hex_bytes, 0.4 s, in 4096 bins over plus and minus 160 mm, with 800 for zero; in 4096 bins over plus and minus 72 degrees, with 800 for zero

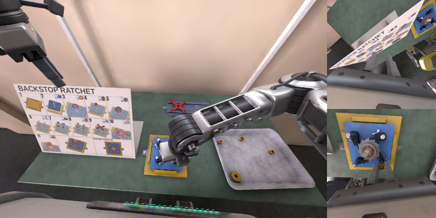R 47 431 120, 0 100 0, 98 0 21, 17. L -282 170 248, 0 100 0, 63 0 -78, 30. Base. Head 4 50. Camera 502, 0 77 64, 100 0 0

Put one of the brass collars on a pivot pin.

7FF7FF881800800800FEE800800800800800800BB1800800800800800
